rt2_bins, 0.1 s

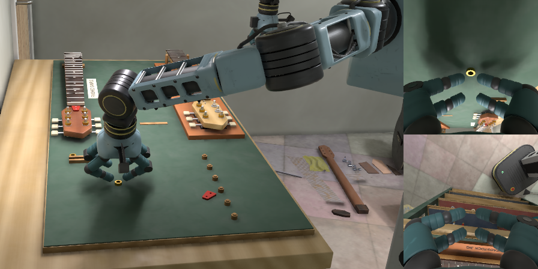R 474 -264 103, 0 0 -100, -78 63 0, 13, tips 19 -15 109, 19 15 109, -19 14 109, -19 -14 109. L 439 505 23, 25 -27 -93, 73 68 -1, 16, tips 19 16 109, 19 -16 109, -19 -17 109, -19 17 109. Base. Camera -195 1331 574, 44 -81 -40, -86 -50 7

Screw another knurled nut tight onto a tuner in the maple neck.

0 128 128 128 128 128 128 225 128 128 128 128 128 128 128 128 128 128 128 128 128 128 128 128 128 128 217 128 128 128 128 128 128 128 128 128 128 128 128 128 128 128
